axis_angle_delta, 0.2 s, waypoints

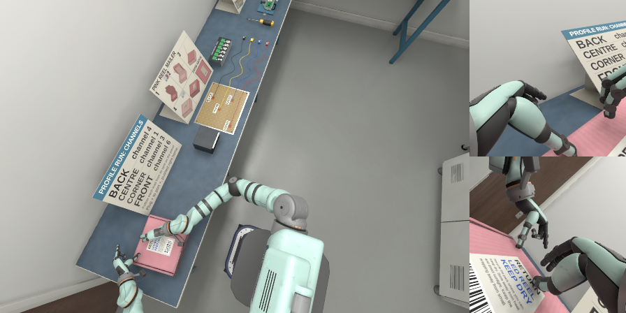R 589 58 88, 51 34 -79, 66 43 62, 20, tips 15 24 104, 18 56 106, 3 57 106. L 651 134 95, 23 -62 -75, -93 9 -36, 60, tips 14 10 103, 13 -87 104, 5 -37 63. Base. Camera 209 -79 1175, 12 -32 -94, -94 -33 0

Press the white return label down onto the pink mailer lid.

right position: -2.5 -1.2 -0.5; rotation: -0.62 -0.44 -0.65 0.4; gripper: 3.2; thumb: -0.7 -1.2 0.1; middle: 0.0 0.0 0.0
left position: 0.1 -0.2 -0.3; rotation: 0.29 -0.94 0.16 0.4; gripper: 6.2; thumb: -0.5 0.2 -0.1; index: 0.0 -0.1 -0.1; middle: 0.0 0.0 0.1
base: 0.0 0.0 0.0
